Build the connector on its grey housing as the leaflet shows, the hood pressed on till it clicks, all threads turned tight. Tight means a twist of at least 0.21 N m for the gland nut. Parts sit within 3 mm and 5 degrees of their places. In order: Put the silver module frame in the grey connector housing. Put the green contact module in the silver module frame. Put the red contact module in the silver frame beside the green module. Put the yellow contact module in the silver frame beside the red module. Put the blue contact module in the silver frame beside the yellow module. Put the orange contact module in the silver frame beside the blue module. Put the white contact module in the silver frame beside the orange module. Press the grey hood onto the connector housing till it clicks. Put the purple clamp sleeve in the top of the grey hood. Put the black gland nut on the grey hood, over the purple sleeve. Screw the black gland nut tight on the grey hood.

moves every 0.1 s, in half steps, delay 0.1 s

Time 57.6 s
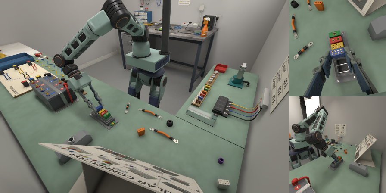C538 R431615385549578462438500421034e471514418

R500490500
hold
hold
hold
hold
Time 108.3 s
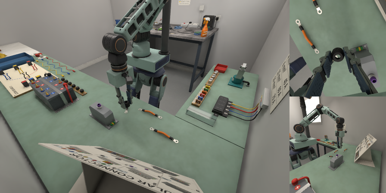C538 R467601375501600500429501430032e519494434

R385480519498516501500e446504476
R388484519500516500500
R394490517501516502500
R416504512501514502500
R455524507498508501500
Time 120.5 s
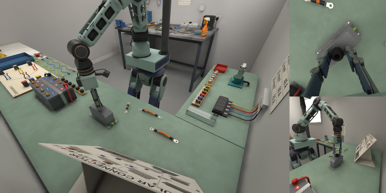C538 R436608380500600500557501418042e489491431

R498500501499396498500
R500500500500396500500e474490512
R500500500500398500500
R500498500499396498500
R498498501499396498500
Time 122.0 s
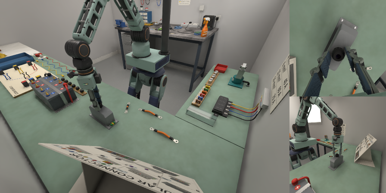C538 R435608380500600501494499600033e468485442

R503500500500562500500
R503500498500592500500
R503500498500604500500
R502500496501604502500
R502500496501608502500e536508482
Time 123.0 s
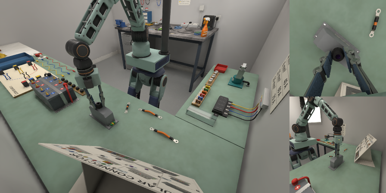C538 R435608380500600501598500519032e479487436

R501500494498536501500
R501502494498540501500
R501502494498566501500
R501502494500592503500e532512483
R499502493501604502500
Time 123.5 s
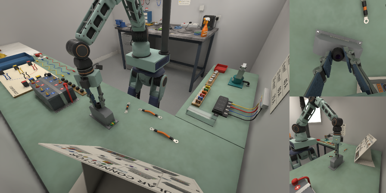C538 R436608380501600501595500468032e483488434

R499502493501604502500
R499502493500606503500
R501502494501606504500e538518480
R499502496502606503500
R499502496501604502500
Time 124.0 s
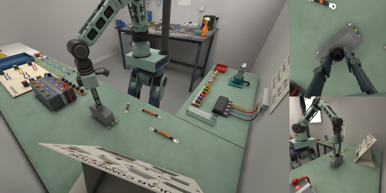C538 R436608380501600500517500402032e491492430

R499502496501606502500e534524479
R499502496501608502500
R499502496502606503500
R499502498503606500500
R499504498503606500500e530532479
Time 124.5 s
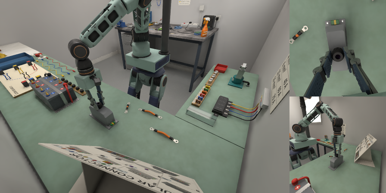C538 R436608380500600500427500432032e499498425

R499504498503604500500
R500504500503606500500
R500504500503602500500e525532483
R502504499502588499500
R503504500502568499500
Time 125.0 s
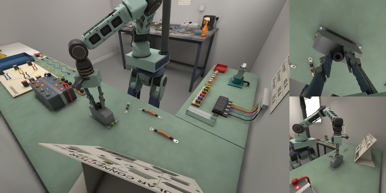C538 R435608380500600500400500509032e505505421

R503504500500538500500
R503504500500514500500
hold
hold
R500500500500500500500
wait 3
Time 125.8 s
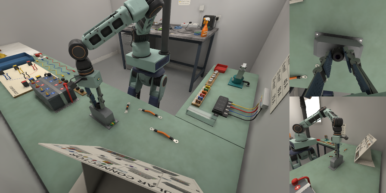C538 R435608380500600500403500525032e506506421

R502502499502484499510
R503502500502464499500
R503502500500436500500
R501500502498410501500
R500500500499400498500e478476514
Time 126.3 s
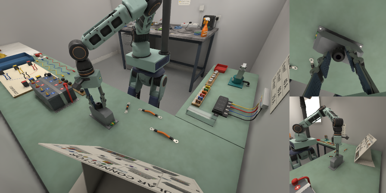C538 R436608380500600500402500480042e503502423

R499500498499396498500
R499500498499396498500
R498498501499396498500
R500498500498396501500e477476516
R500500500498396501500
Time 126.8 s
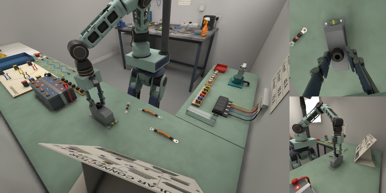C538 R435608380500600500463500407042e496496427

R500500500499396498500
R498500501499396498500e473484514
R500498500500398500500
R502500499500398500500
R499498498499396498500
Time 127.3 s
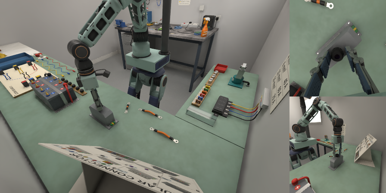C538 R436608380500600501565500424042e488491431

R498500501499396498500
R500500500500396500500
R500500500500398500500
R499498498499398498500e475490514
R498500501499398498500
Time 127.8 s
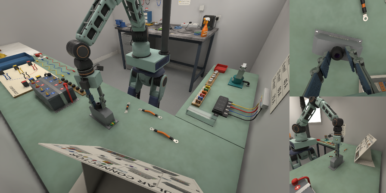C538 R435608379500600500600500503042e480487436

R500500503500398500500
R498500501500396500500
R500500500499396498500
R500500500499396498500
R500500500500396500500e479496512
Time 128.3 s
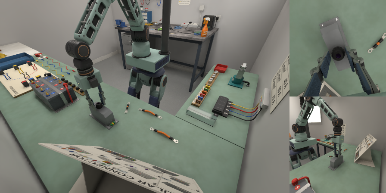C538 R436608380500600500553500585042e472486440

R500498500500400500500
R500500500499414498500
R498500501499438498482
R500500500500480500500
R502500499500522500500
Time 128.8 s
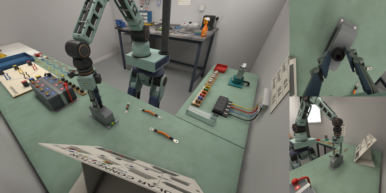C538 R435608380500600500491500600035e467485442

R502500499500562500500
R503500498500592500500e529502485
R503500498500604500500
R502500496501606502500
R502500496501606502500
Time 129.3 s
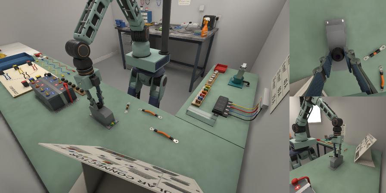C538 R435608380500600500565500576032e473486439

R502500496500606500500
R502502496500606500500e534510481
R501502494500608500500
R501502494501606502500
R501502494501606502500
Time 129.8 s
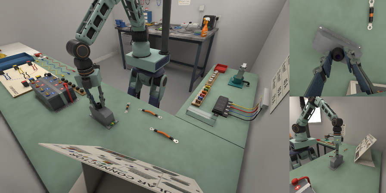C538 R436608380500600501599500489032e481488435

R501502494500608500500
R501502494498606501500e535514483
R501502494500608503500
R501502494501608502500
R499502496501604502500
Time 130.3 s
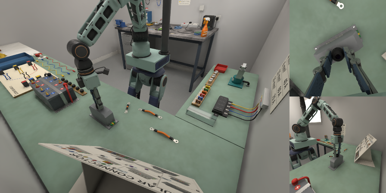C538 R436608380501600500536500407032e489491431

R499502496501604502500
R499502496502606503500e537524479
R499502496502608503500
R500502497502608503500
R500502497501608502500e532530480
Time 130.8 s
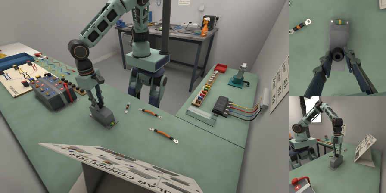C538 R436608380500600500451500413032e497496426

R499504498503608500500
R500504497503606500500
R502504499503606500500
R502504499502602499500e526532482
R502504499502588499500
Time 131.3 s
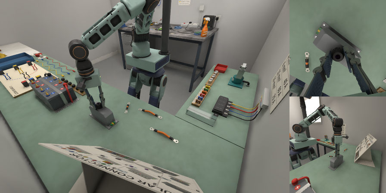C538 R435608380500600500400500494032e504504422

R502504499503566500500
R503504500500538500500
R503504500500514500500
hold
hold
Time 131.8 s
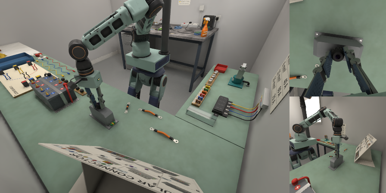C538 R435608380500600500403500525032e506506421

R500500500500500500500
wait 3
R502502499500486500510
R503502500500466500500
R503502500500434500500
R500500500500408500500
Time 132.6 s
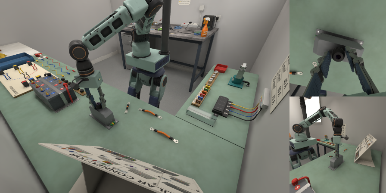C538 R436608380500600500400500498042e504504422

R499500498499400498500e477476513
R499500498499398498500
R500500500499396498500
R500498500499398498500
R500498500498398501500e477478516
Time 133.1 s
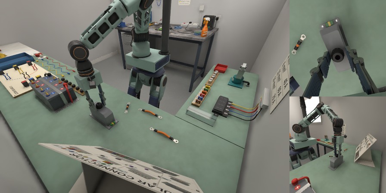C538 R435609380500600500445501416042e497497426

R500500500498396501500
R501500502500396500500
R498498501499398498500
R500498500499396498500e473484514
R500500500500396500500
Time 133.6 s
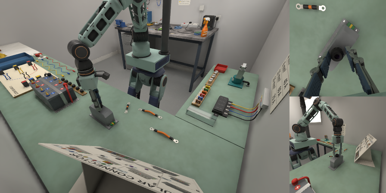C538 R435608380500600500540500408042e490491430

R502500499500398500500
R497500500499398498500
R498500501499398498500
R500500500500398500500
R500498500500396500500e477492513
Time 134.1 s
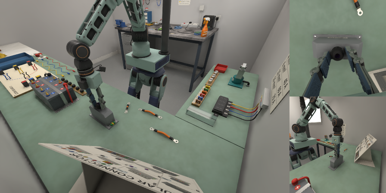C538 R436609380500600500598500482042e481488435

R500500500499398498500
R500500500499398498500
R498500501500396500500
R498500501500398500500
R500500500500396500500
